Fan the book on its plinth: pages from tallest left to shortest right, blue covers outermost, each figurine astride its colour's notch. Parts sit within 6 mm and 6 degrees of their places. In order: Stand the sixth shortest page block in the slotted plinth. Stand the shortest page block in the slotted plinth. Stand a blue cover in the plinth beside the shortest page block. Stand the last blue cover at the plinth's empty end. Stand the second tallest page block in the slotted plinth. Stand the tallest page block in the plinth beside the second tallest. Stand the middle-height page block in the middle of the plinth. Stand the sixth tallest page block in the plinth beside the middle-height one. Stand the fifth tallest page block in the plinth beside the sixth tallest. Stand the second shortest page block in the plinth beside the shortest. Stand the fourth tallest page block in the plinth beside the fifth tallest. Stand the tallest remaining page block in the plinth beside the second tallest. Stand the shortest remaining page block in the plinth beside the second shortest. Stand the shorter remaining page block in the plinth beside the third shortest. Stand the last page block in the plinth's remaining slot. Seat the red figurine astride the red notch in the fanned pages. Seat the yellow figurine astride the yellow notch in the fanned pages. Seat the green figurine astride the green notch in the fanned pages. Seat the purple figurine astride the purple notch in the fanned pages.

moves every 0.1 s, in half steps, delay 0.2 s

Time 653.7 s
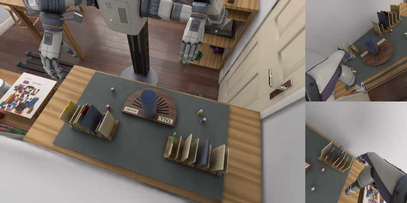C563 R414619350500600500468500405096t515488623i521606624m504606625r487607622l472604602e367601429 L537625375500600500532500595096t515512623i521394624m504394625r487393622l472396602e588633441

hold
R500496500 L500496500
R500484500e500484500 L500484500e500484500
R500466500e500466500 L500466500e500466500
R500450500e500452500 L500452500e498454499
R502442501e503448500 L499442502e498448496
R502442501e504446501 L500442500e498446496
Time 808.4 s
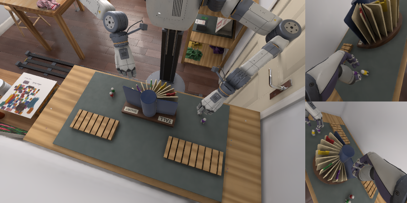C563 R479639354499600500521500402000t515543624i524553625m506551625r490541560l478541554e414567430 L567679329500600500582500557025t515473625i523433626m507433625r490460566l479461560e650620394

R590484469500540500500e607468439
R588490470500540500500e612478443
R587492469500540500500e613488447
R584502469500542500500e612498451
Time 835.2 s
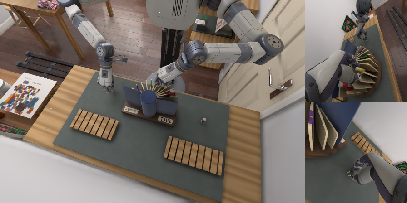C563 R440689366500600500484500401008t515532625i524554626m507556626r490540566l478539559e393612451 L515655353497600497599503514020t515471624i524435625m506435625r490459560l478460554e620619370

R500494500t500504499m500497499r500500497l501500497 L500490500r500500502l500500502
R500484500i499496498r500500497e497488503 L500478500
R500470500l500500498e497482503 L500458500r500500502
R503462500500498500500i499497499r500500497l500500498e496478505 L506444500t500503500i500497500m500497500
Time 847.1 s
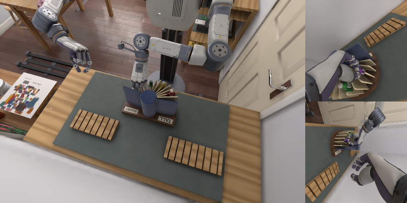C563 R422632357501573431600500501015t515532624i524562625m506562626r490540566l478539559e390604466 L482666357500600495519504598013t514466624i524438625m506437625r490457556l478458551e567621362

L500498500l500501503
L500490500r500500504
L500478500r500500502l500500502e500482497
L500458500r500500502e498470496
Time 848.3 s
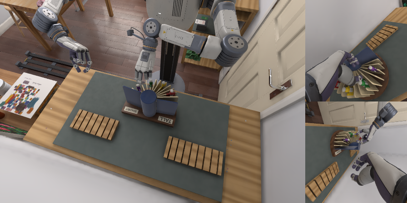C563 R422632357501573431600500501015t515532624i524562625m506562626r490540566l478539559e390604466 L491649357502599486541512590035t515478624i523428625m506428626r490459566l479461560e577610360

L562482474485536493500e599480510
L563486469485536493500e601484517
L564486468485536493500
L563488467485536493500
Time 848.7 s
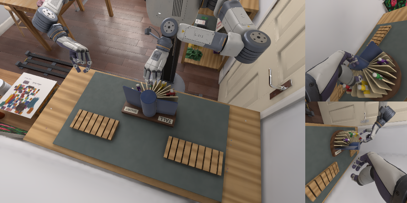C563 R422632357501573431600500501015t515532624i524562625m506562626r490540566l478539559e390604466 L503645352502597475563518575036t515479624i523428625m506428626r490459566l479461560e596606361

L564488465485536493500
L565490463484536494500
L565490463484536494500
L567490465485536493500
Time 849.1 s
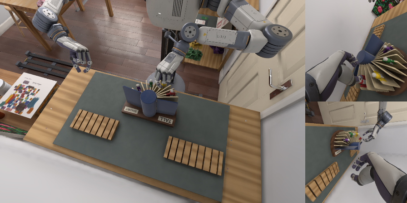C563 R422632357501573431600500501015t515532624i524562625m506562626r490540566l478539559e390604466 L515642344500593464581521555036t515479624i523428625m506428626r490459566l479461560e616605366

L565490463485536493500e580486554
L565490463485536493500
L566490462485536493500
L565490463485536493500
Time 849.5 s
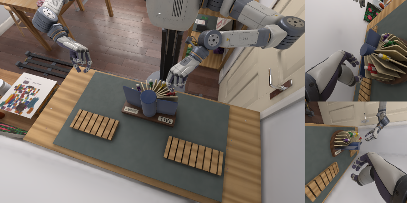C563 R422632357501573431600500501015t515532624i524562625m506562626r490540566l478539559e390605466 L528640337494589455593522531036t515479624i523428625m506428626r490459566l479461560e634604377

L566490459485538493500
L566492459485538493500
L565492461485536493500
L566492462484536491500
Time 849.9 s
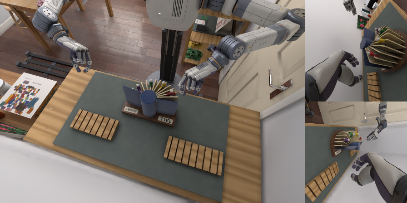C563 R422632357501573431600500501015t515532624i524562625m506562626r490540566l478539559e390605466 L541638329486585449598519504036t515479624i523428625m506428626r490459566l479461560e645603387

L565490463484538491500
L566490462485538493500
L565492461485538493500
L565492461485538493500e497504500
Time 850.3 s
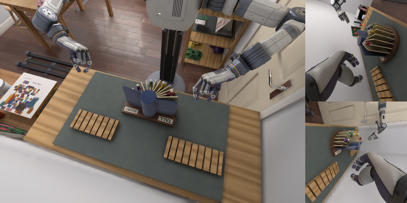C563 R422632357501573431600500501015t515532624i524562625m506562626r490540566l478539559e390605466 L553636322478581445597514481036t515479624i523428625m506428626r490459566l479461560e650605392

L562492461485536493500e492500491
L555490466485532493500e491498489
L547494472487528494500e489500488
L535494480490520497500
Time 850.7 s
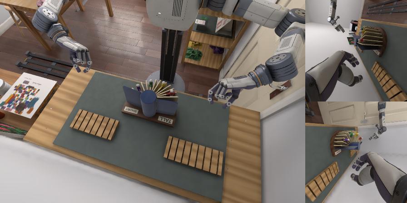C563 R422632357501573431600500501015t515532624i524562625m506562626r490540566l478539559e390604466 L567634313466576444588505454036t515479624i523428625m506428626r490459566l479461560e650606392

L523498485494514498500
L512498492
hold
hold
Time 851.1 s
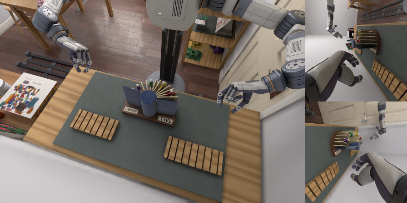C563 R422632357501573431600500501015t515532624i524562625m506562626r490540566l478539559e390604466 L574633310460573445581500442036t515479624i523428625m506428626r490459566l479461560e648606390

hold
hold
hold
hold
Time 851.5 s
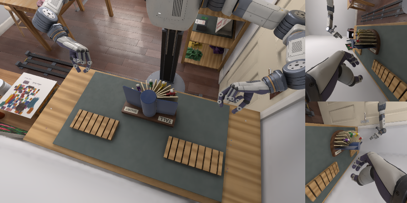C563 R422632357501573431600500501015t515532624i524562625m506562626r490540566l478539559e390604466 L574633309460573445581500442036t515479624i523428625m506428626r490459566l479461560e648606390

hold
hold
hold
hold
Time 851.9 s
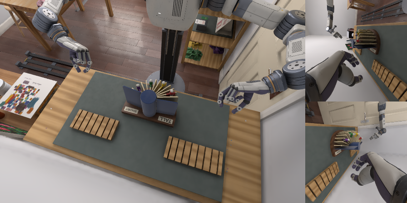C563 R422632357501573431600500501015t515532624i524562625m506562626r490540566l478539559e390604466 L574633309460573445581500442036t515479624i523428625m506428626r490459566l479461560e648606390

done
